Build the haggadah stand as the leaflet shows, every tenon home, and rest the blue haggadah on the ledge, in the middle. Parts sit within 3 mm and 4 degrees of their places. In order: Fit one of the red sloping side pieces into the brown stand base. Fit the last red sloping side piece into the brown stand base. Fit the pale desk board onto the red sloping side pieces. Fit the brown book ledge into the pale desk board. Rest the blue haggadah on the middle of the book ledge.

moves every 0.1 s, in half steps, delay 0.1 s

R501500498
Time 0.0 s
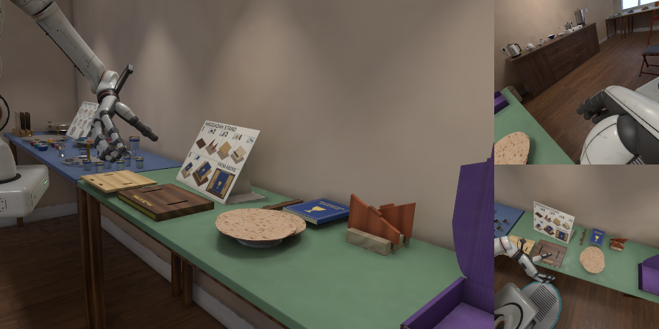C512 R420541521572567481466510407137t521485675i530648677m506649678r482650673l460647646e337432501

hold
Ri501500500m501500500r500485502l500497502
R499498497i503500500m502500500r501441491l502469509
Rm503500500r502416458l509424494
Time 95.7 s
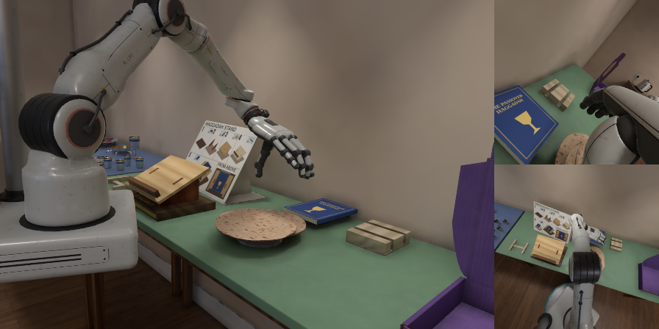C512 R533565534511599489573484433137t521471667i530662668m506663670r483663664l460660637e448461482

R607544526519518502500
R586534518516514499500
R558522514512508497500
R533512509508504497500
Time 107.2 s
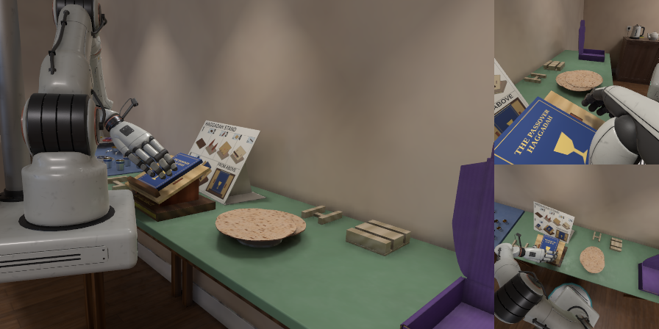C512 R425567567544584531561497421137t521464663i530669663m505669664r482669659l461661635e395459488

R458450463
R450450457
R449454454
R452460456
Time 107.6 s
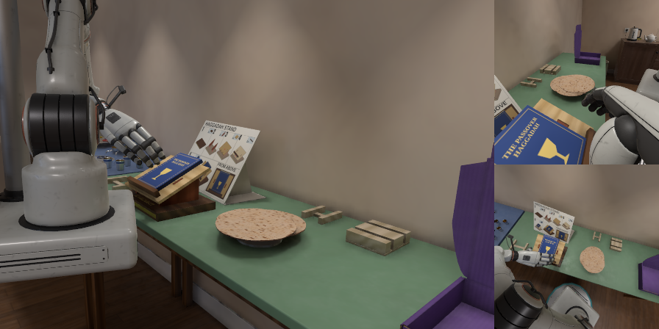C512 R415556560544584531562497421137t520465663i530668663m505669664r482669659l461661635e393452480

R465470466
R479480479
R492490490
hold
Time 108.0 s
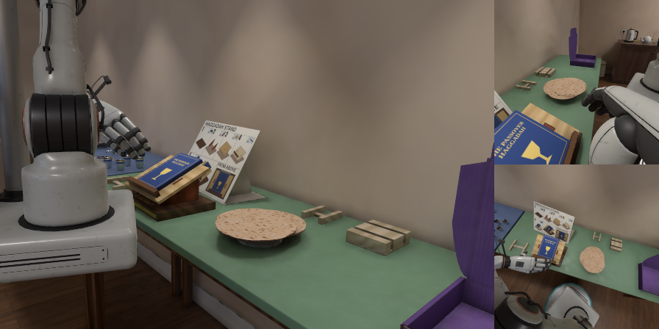C512 R407550552544584531562497421137t520465663i530668663m505669664r482669659l461661635e391448473

hold
hold
hold
hold
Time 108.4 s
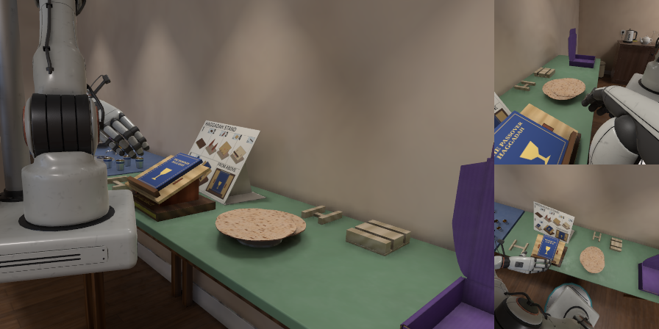C512 R406549552544584531561497421137t520465663i530668663m505669664r482669659l461661635e391448473

hold
hold
hold
hold
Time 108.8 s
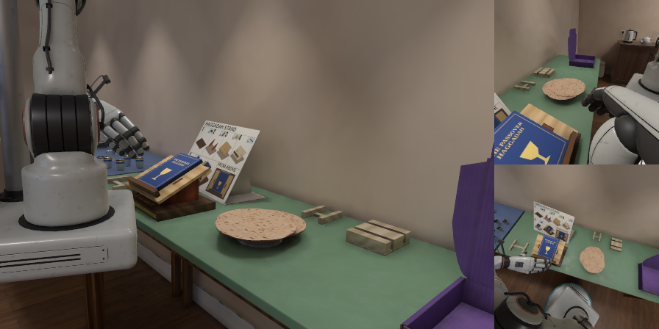C512 R406549552544584531561497421137t520465663i530668663m505669664r482669659l461661635e391448473

hold
hold
hold
hold
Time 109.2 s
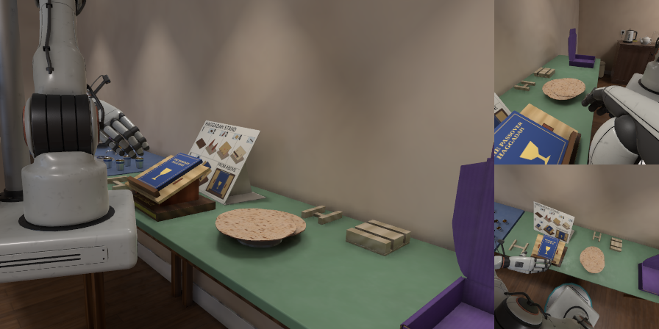C512 R406549552544584531561497421137t520465663i530668663m505669664r482669659l461661635e391448473

done
